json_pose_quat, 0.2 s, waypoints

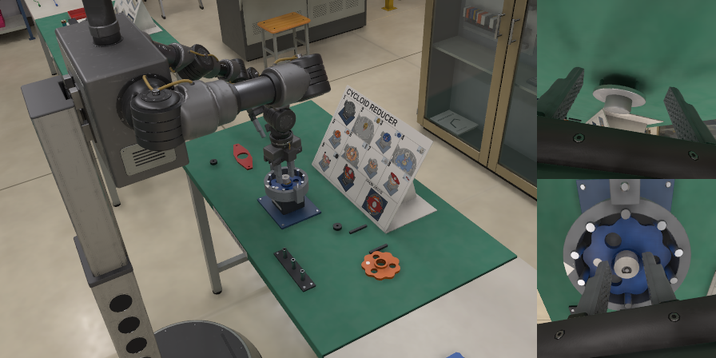R 457 6 120, 0 0 -100, 98 21 0, 35. L 610 398 36, 12 -60 -79, 98 20 0, 90. Base. Camera -126 -1241 1116, 32 75 -59, 89 -45 -9
{"right": {"position": [0.457, 0.006, 0.120], "rotation": [0.001, 0.629, 0.778, 0.001], "gripper": 0.035}, "left": {"position": [0.610, 0.398, 0.036], "rotation": [0.251, 0.598, 0.733, -0.206], "gripper": 0.090}, "base": [0.000, 0.000, 0.000]}

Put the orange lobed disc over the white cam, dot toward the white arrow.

{"right": {"position": [0.460, -0.004, 0.149], "rotation": [0.000, 0.632, 0.775, 0.002]}, "left": {"position": [0.610, 0.398, 0.037]}, "base": [-0.001, 0.000, 0.001]}
